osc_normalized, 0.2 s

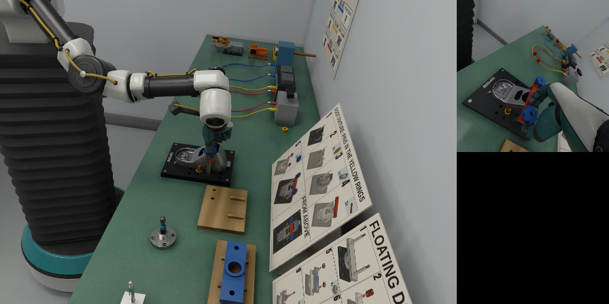R 480 -448 934, 0 0 -100, 35 94 0, 47, tips 15 16 125, 24 78 126, 6 77 126, -10 40 66, -21 40 59. Base. Camera 278 -1220 1511, 26 77 -59, 96 -25 10

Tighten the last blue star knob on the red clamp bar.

[0.001, -0.003, 0.001, -0.001, 0.000, -0.067, 0.26, -0.001, 0.016, 0.000, 0.000, -0.025, 0.000, 0.000, -0.025, 0.000, 0.000, 0.000, 0.000, 0.000, 0.000, 0.000, 0.000, 0.000, 0.000]
